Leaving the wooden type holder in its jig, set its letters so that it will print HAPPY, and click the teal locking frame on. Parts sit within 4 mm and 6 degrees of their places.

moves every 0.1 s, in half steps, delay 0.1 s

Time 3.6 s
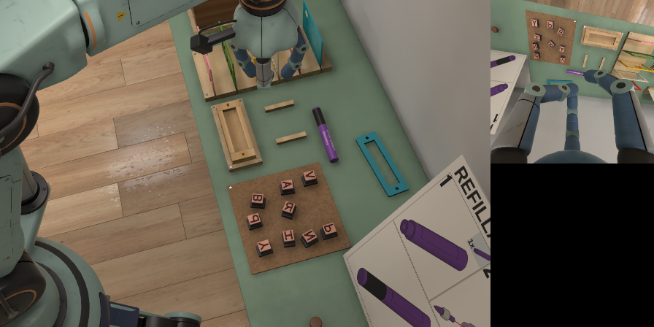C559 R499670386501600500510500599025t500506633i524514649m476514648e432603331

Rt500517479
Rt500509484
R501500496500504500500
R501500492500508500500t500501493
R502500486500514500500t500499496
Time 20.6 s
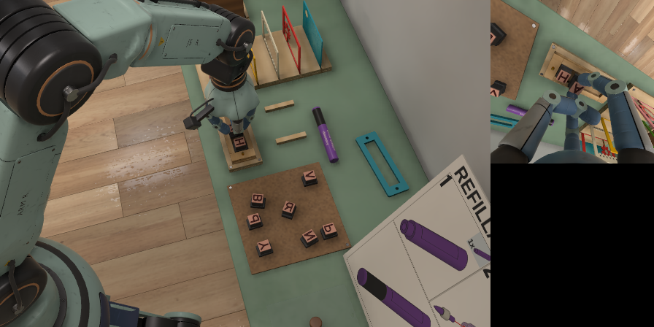C559 R482728403500600500474500597027t500528602i516509647m485509646e442612348

hold
R500502500
R502504498500500502500
R502506498
R502506498500500502500
R502506500
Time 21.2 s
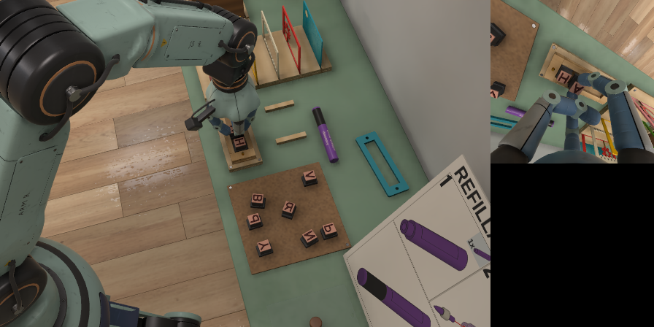C559 R482730403498600500474500597027t500528602i516509647m485509646e442612348

R502504500
R500504500
hold
R500504500
R502504502
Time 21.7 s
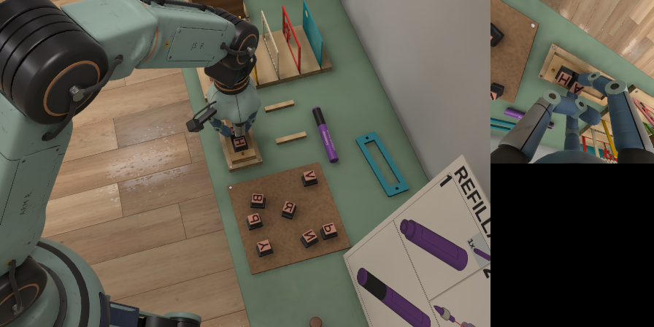C559 R482731403498600500474500597027t500529602i516509647m485509646e443613349

R500506500
R500508500
R501508496
R501506494
hold
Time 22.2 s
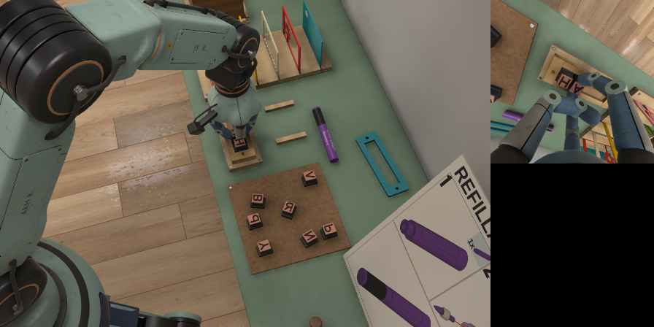C559 R482732402498600500474500597027t500529602i516509647m485509646e444613349

R500502498
hold
hold
hold
Ri508505500m492505500
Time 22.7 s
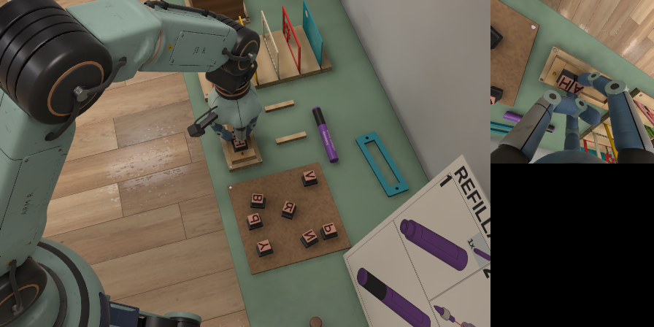C559 R482733402498600500474500597027t500528602i516509647m485509646e444613349

Ri511507499m489507499
Rm489506499
Ri506503500m494503500
Ri498499501m501499501
Ri496498500m504498501
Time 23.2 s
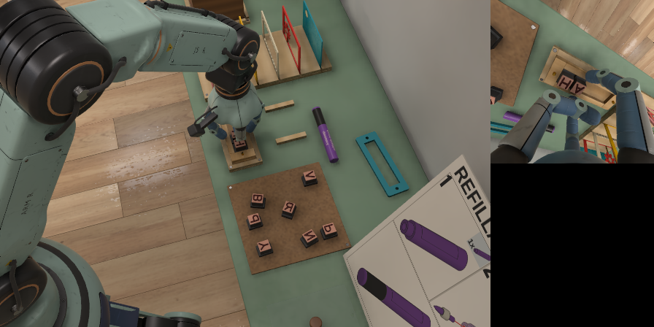C559 R482733402498600500474500597043t500529602i526515646m475515646e444613349

Ri495498500
hold
Rm501499500
hold
hold
R500490500
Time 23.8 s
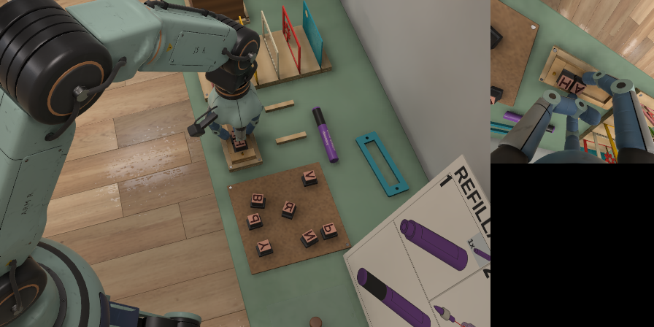C559 R482733402498600500474500597036t500529602i521513647m479512647e444613349

R500480498
R501468490
R503462478
R508470453500498500500
R513484427
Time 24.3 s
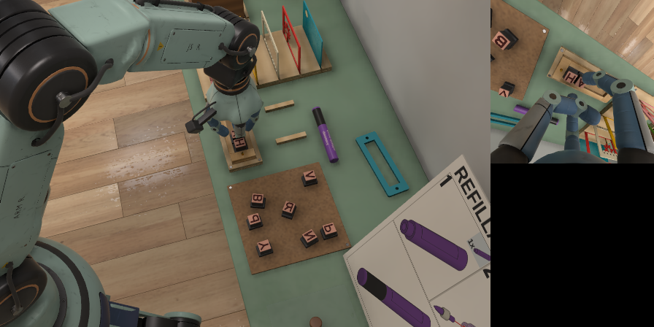C559 R483725396498600500473499596036t500529602i521513647m479512647e440609343

R518494404498498500500
R520498388498496498500
R521500384
R518500391
R515506411498498500500
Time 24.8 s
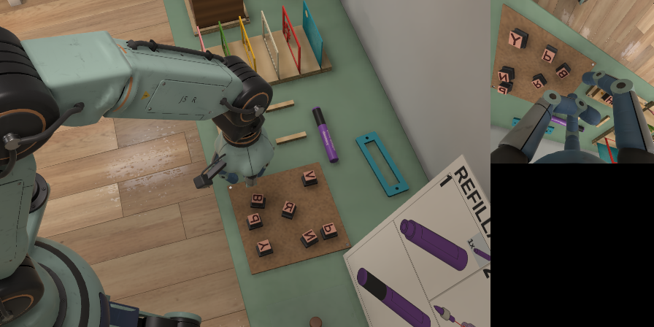C559 R488724370499600500472500596036t500528602i521513647m479512647e436605332

R512512437
R506518467498498498500
R504518486
R501512496
hold
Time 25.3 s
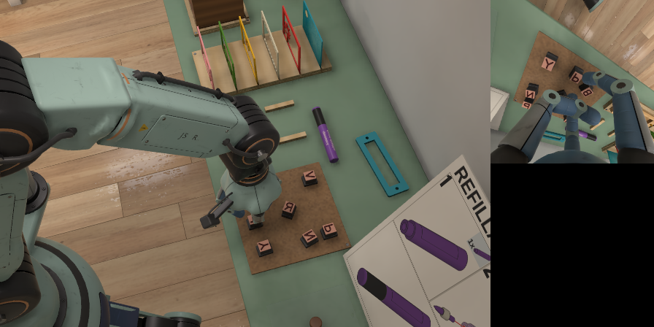C559 R490728359500600500470500595036t500529602i521513647m479512647e435605327

hold
hold
R502506500
R502514500500502500500
R500526500
R500534500
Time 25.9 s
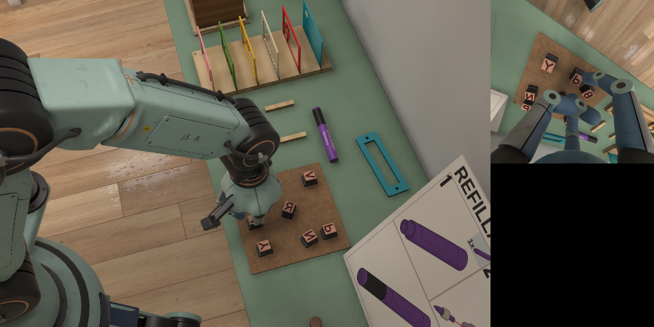C559 R490729358500600500471500596036t500529602i521513647m479512647e437605328

R500528500
R500518500
R500510500
hold
hold
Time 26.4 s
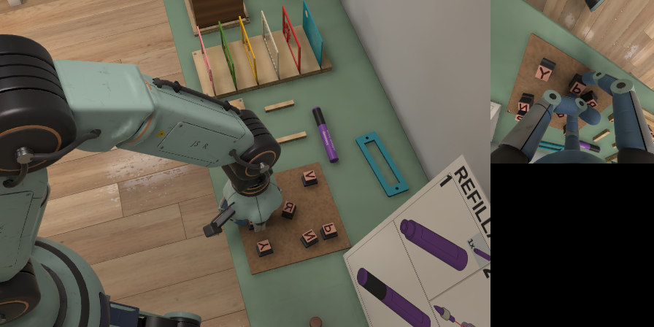C559 R490736359500600500471500596036t500529602i521513647m479512647e441607330

hold
Ri494496500m506496500
hold
Rm506497500
hold
Ri496498499m504499499
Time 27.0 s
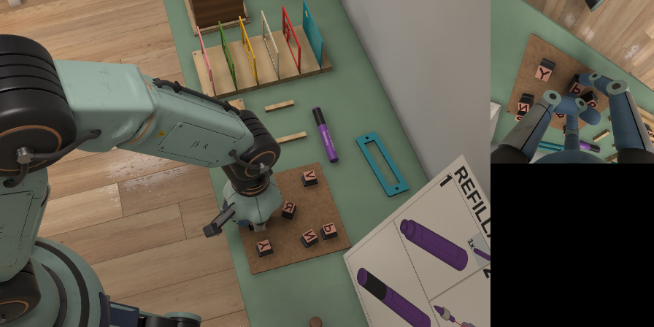C559 R490736359500600500471500596029t500528602i517509647m483509647e441607330

Ri494498499m505498499
Ri493497498m507498498
Ri492497498m508498498
Ri491498497m509499497
Ri490499496m509499496
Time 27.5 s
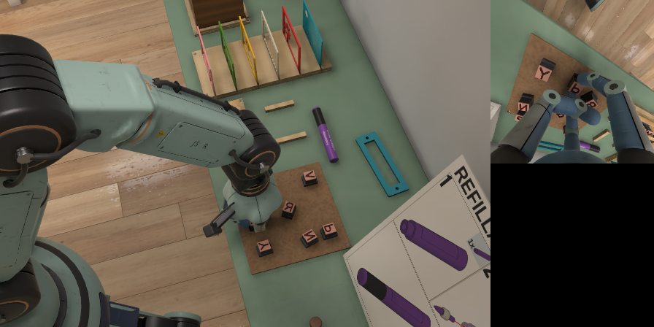C559 R490736359500600500471500596027t500528602i516508647m484508647e441607330

hold
hold
R500490500
R500478502
R497460508
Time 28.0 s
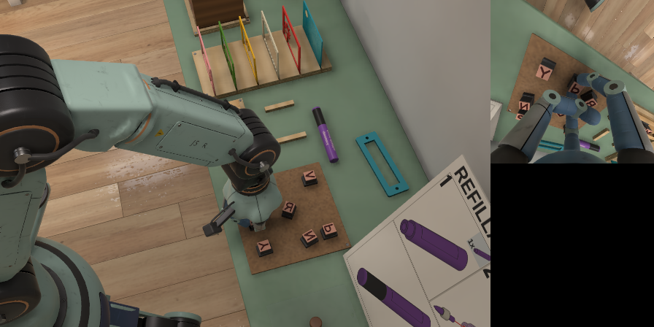C559 R490734359500600500471500596027t500529602i515508647m484508647e440607330

R496450516
R493458539
R488472565500502500500
R482486592
R478494610500502502500
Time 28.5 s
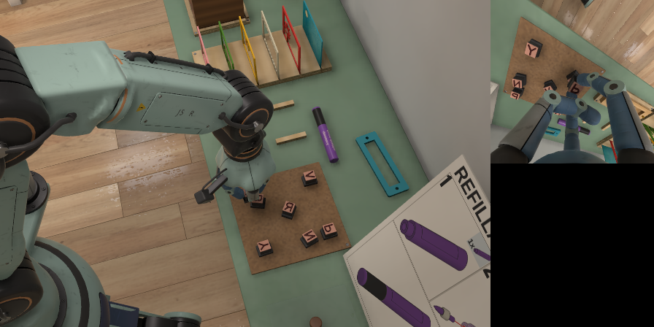C559 R488724369501600499472501596026t500529602i515508647m484508647e435605329

R477500620
R479502618502502500500
R478502610
R482502594502502500500
R487508567
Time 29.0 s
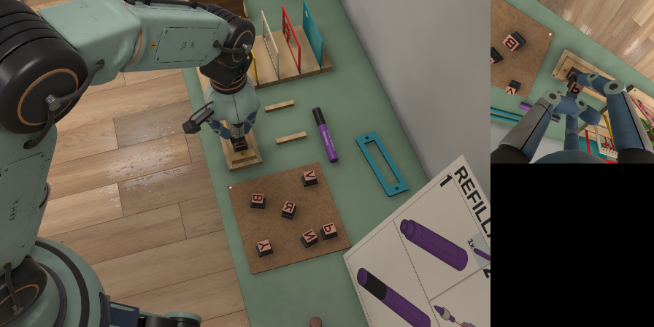C559 R481724402500600499474501596026t500528602i515508647m484508647e440610346

R493516541
R498520518
R499520506
R500512500502502500500
hold
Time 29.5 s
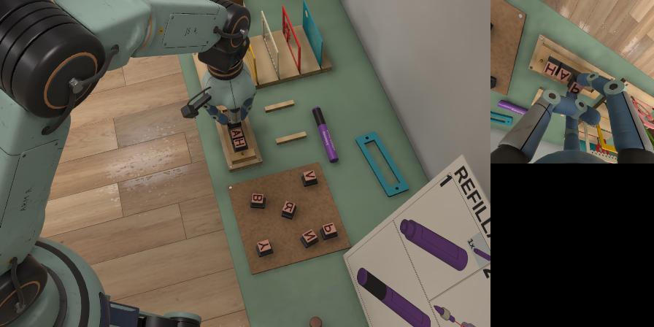C559 R480728408500600500474500597026t500529602i515508647m484508647e442613351

hold
hold
hold
R500502500500502500500
R500504500500506502500
R500508498500506502500
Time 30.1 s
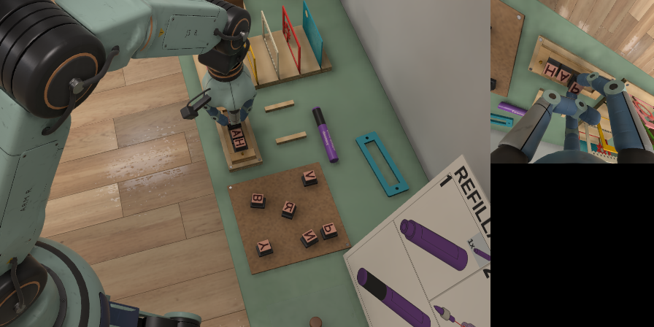C559 R480729408499600500477500597027t500529602i515508647m484508647e442613351

R500508498500504502500
hold
R500502500
R500504500
R500504500
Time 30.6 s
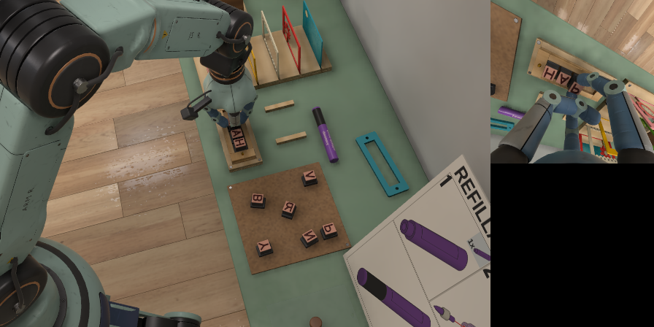C559 R480730408498600500478500598026t500529602i515508647m484508647e443614351

R502504502
R502504502
R500506500
R501508496
R501508494
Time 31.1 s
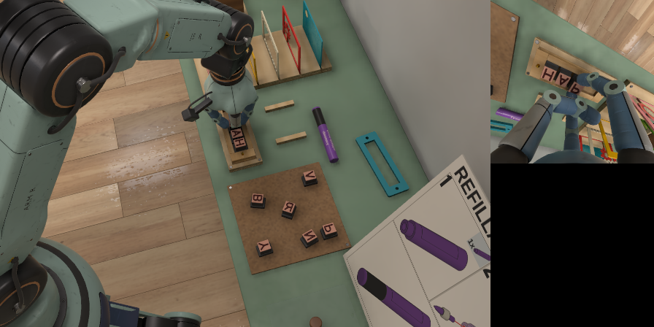C559 R480732408499600500478500598026t500528602i515508647m484508647e443614352

R501506494
R501502494
hold
hold
hold
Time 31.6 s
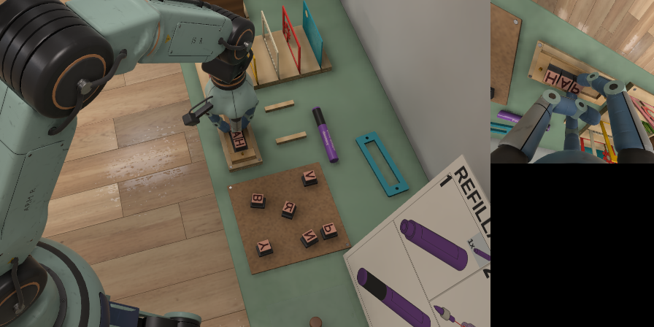C559 R481732407498600500478500598027t500529602i515508647m484508647e444614351

Ri506503500m494503500
Ri509505500m491505500
Ri511506500m489506500
Ri505503500m496503500
Ri499500500m502500500
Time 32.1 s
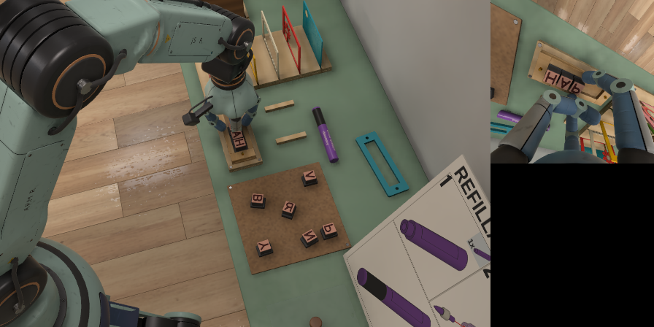C559 R481732407498600500478500598040t500529602i524512647m475513647e444614351

Ri496498500m505498500
Ri496499500
hold
hold
R500492500m501500500
R500480500
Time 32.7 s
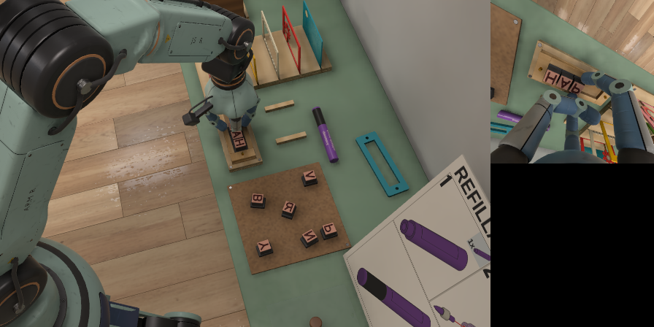C559 R481732407499600500478500598034t500528602i520512647m480511647e444614351

R505468493
R512464483
R527472465500498500500
R543486445
R558496427500498500500
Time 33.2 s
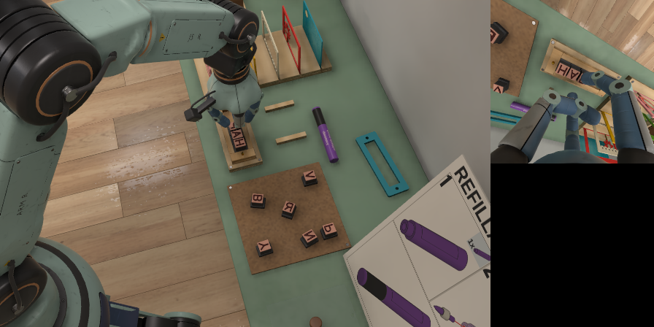C559 R484725403499600500478500597034t500528602i520512647m480512647e442611347

R569498414500496500500
R574500407500496498500
R575500405500496498500
R575500405498496498500
R574500407498496498500
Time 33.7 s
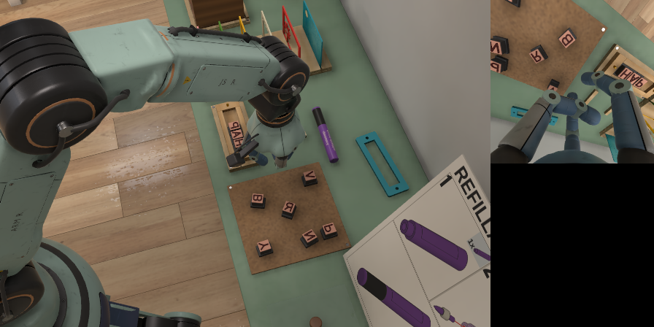C559 R504724377499600501474499597034t500529602i520512647m480512647e447611336

R572500410498496498500
R565502416498496498500
R551506436
R538512454
R521516475498498500500
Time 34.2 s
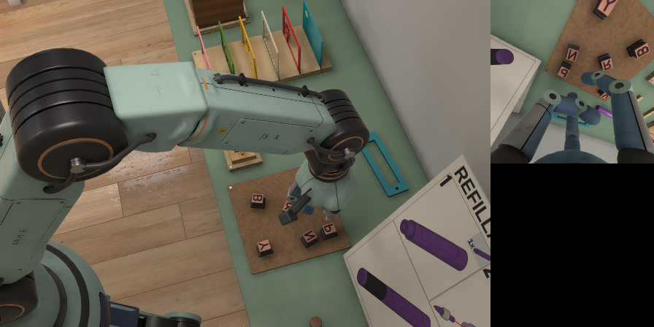C559 R520725357500600501471499596034t500529602i520512647m480512647e452614331

R507518489
R502512498
hold
hold
hold
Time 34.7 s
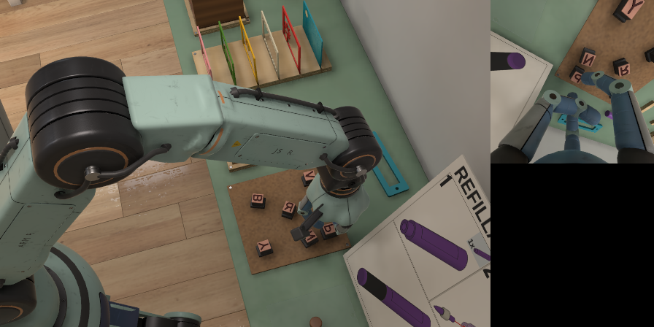C559 R523728353500600500471500596034t500528602i520512647m480512647e455616330

R498506500
R496512499
R498520500
R498526500
R500522500
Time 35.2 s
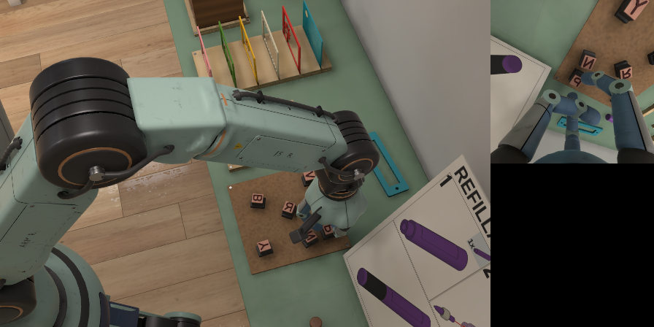C559 R523731353500600500471500596034t500528602i520512647m480512647e456617331

R500514500
R500510500
R500508500
R500508500
R500506500
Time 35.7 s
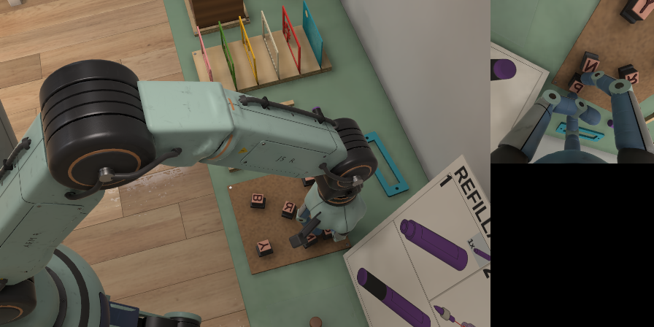C559 R523735353500600500471500596034t500529602i520512647m480512647e458619331

hold
hold
R500500500i495497500m505497500
hold
hold
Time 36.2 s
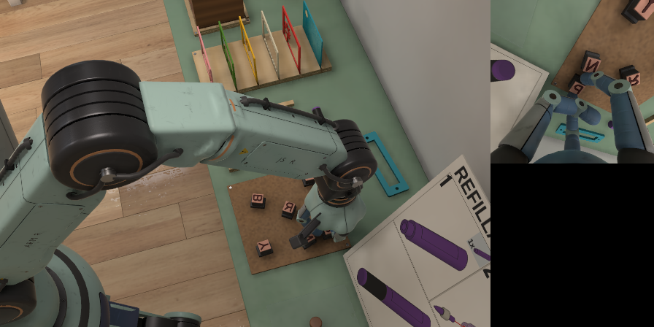C559 R523736353500600500471500596031t500529602i518511647m482510647e458619331

Ri497498499
Ri495498499m504498499
Ri494498498m506498498
Ri492498497m507498497
Ri492498497m508498497
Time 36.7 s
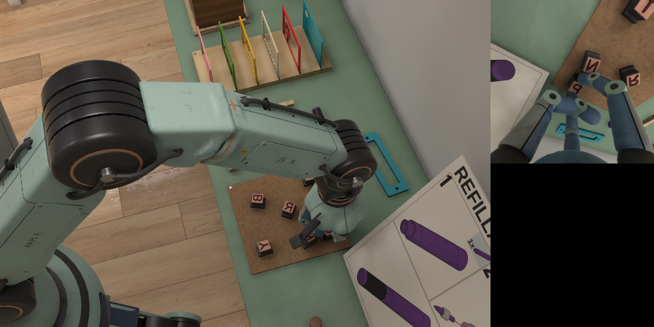C559 R523736353500600500471500596027t500528602i516508647m484508647e458619331

Ri491498496m509499496
Ri490499496m510499496
hold
hold
R500490500
R500478500
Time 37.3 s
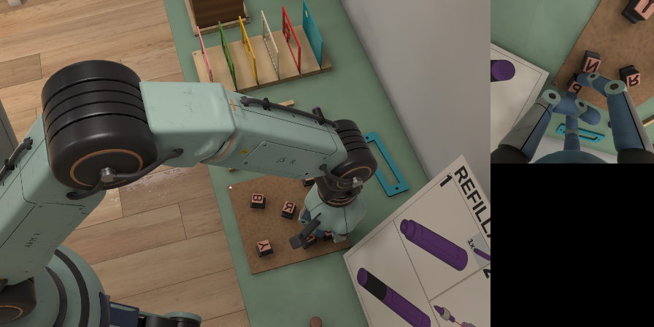C559 R523735353500600500471500596027t500528602i516508647m484508647e458619331

R498460504500506500500
R493450509500514500500
R483458520500530500500
R476474533500548500500
R470486547500564500500
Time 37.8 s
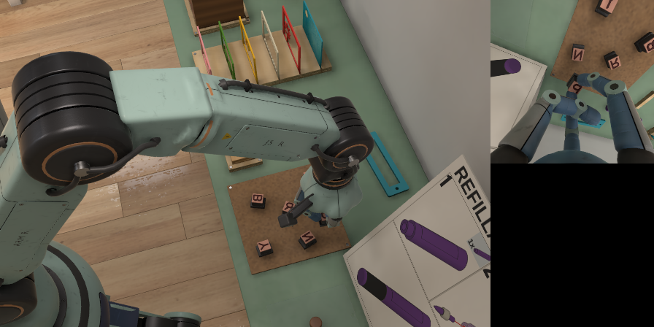C559 R519725358500600500493500600027t500529602i516508647m484508647e452614331

R463496554500576500500
R458500557500584500500
R458500557502586500500
R458500557502586502500
R460500559500586502500
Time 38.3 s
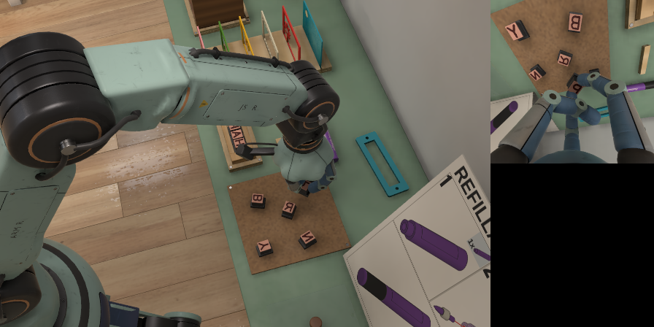C559 R510724371501600500557499582027t500529602i516508647m484508647e448612335

R460502559500586500500
R458502557502584500500
R458500557502584500500
R460498557500586500500
R460500559500588500500
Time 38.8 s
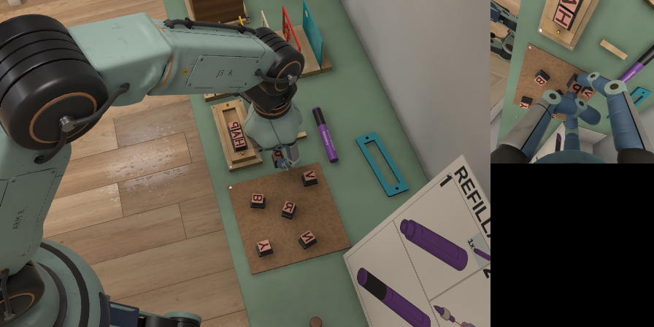C559 R497724389501600500600499507026t500528602i516508647m484508647e444611341

R460500557502586500500
R458500557502584500500
R458500559502586500500
R458500559500586500500
R461500555500584500500
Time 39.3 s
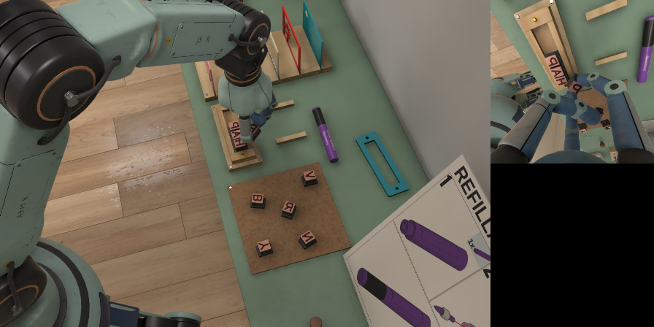C559 R486724405501600500574499432027t500529602i516508647m484508647e442612348

R463500552502578500500
R468500546502568500500
R476506533500550500500
R485514520500530500500
R495520509502516500500
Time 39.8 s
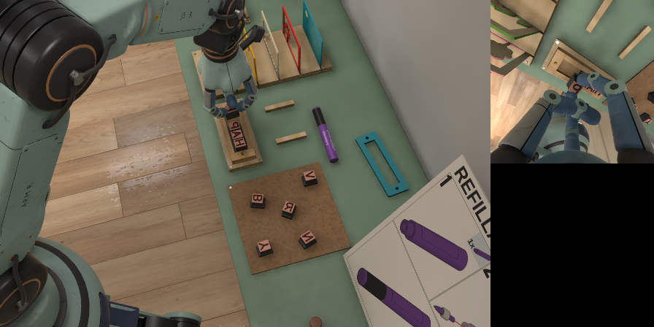C559 R479725415501600500530499405027t500529602i516508647m484508647e441613353

R498520504
R500512500
hold
hold
R500500500
hold
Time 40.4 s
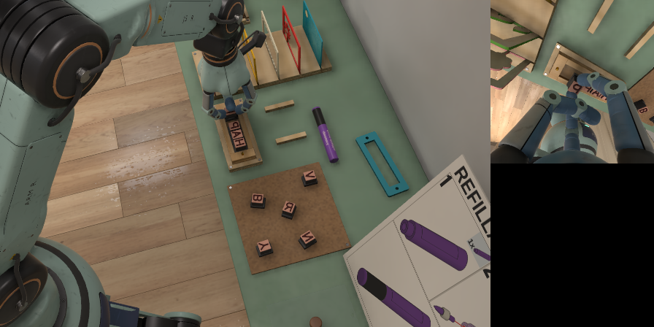C559 R478728416501600500526500403027t500529602i516508647m484508647e442615355

R500502500
R502502498500498500500
R502506498
R502508498
R502506498
R502504500
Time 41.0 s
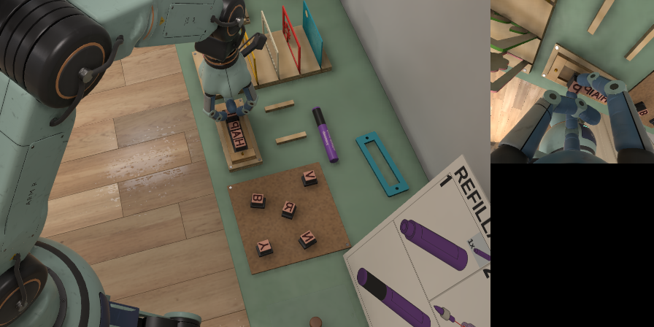C559 R479730416500600500526500404027t500528602i516508647m484508647e442615355

R500504500
hold
R498504500
R498504498
R500506500
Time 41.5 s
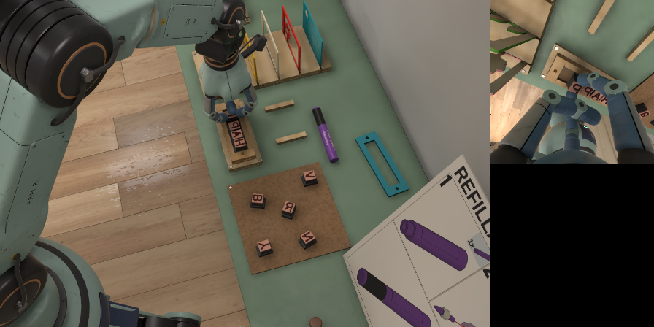C559 R478731416500600500526500404027t500528602i516508647m484508647e443616356

R502506500
R502508498
R501506496
R501504496
hold
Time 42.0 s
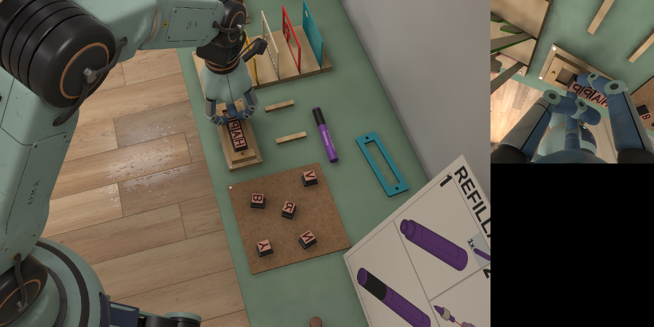C559 R479732415500600501526500404027t500529602i516508647m484508647e443616356

R500502498498498500500
R500500500
hold
hold
Ri506504500m494504500
Ri510506500m490506500
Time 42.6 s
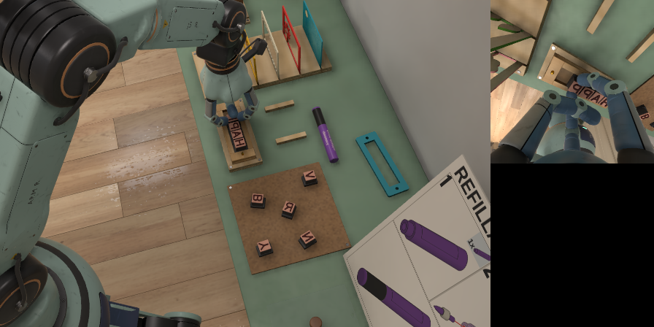C559 R479732415501600500527500404027t500529602i516508647m484508647e443616356

Ri511506499m489506499
Ri507504500m493504500
Ri500501500m500501500
Ri497499501m504499501
Ri496498500
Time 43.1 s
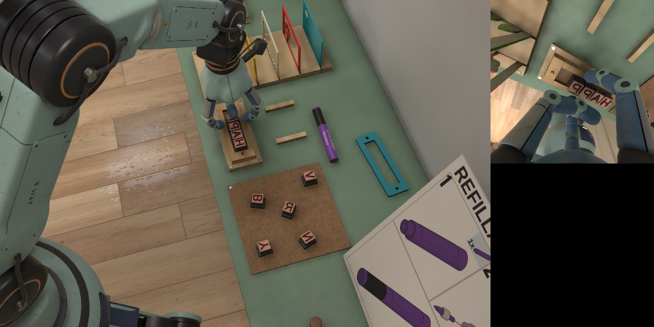C559 R479732415501600500527500404041t500528602i525514646m475514646e443616356

hold
hold
R500492500
R500482498
R501468492
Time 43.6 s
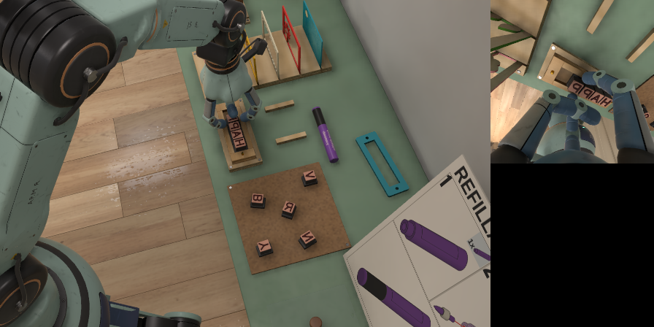C559 R479731415501600500527499404037t500528602i522512646m478513647e443615355

R505462480
R509472459
R514486435500498500500
R520494410
R522498394500498500500
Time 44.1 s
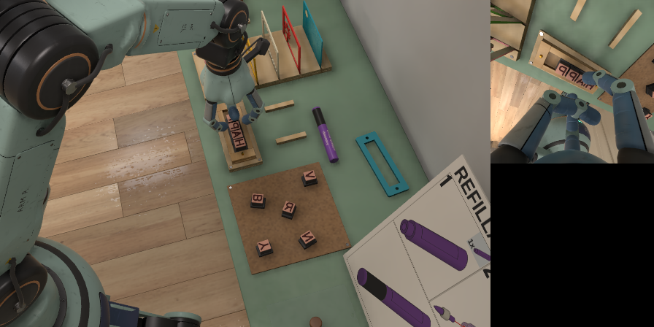C559 R481725406501600500528500404037t500529602i522512646m478513647e440611348

R523500386500498500500
R525500384500498502500
R525500384498496502500
R525500386
R524500392498498500500
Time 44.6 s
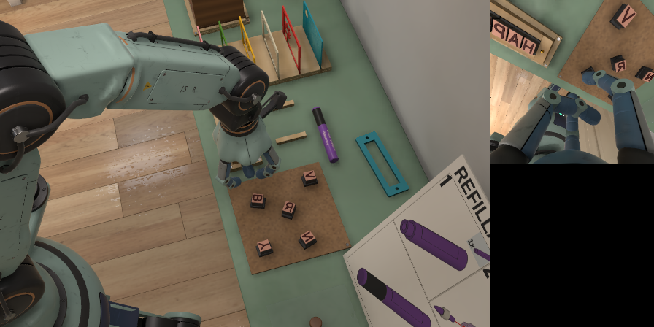C559 R488724373500600501530501405036t500529602i522512646m478513647e435605330

R523502398500498500500
R518508422
R513514443498498500500
R506518469
R502518488
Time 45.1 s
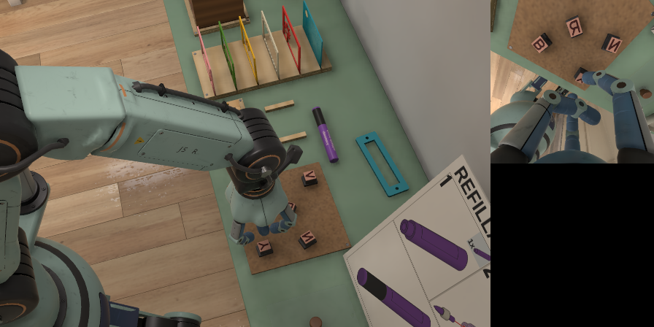C559 R493726351500600501532501405036t500528602i522512646m478513647e435604325

hold
R502504500
hold
hold
R500506502
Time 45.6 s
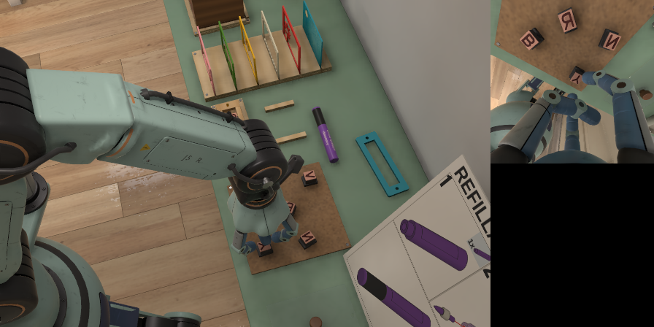C559 R493729350500600500532500405037t500529602i522512646m478513647e436605325

R502514502
R502524500
R502530500
R500526500
R500518500
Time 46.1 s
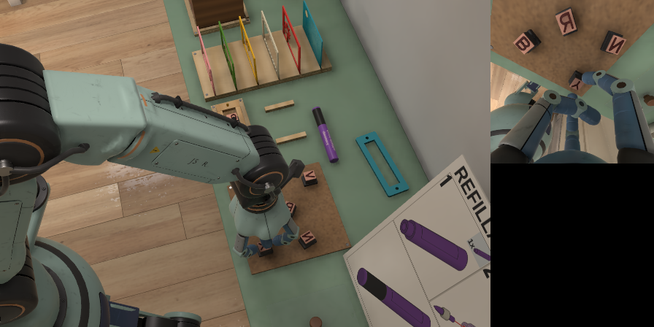C559 R493734350500600500532500405037t500529602i522512646m478513647e440607327

hold
hold
R498500500
hold
R500500500
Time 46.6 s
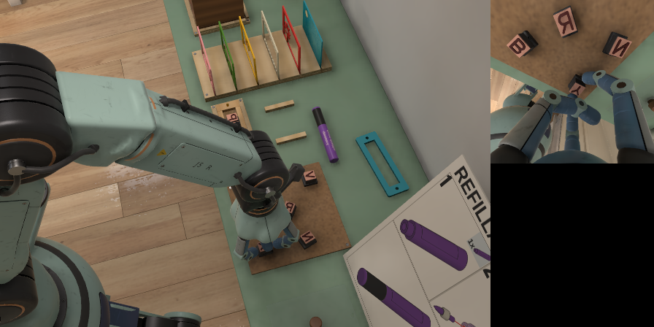C559 R493736350500600500532500405036t500528602i522512646m478513647e441607327

hold
Ri493496500m507496499
hold
Rm506497500
Rm503498500
Ri496498499m504498500
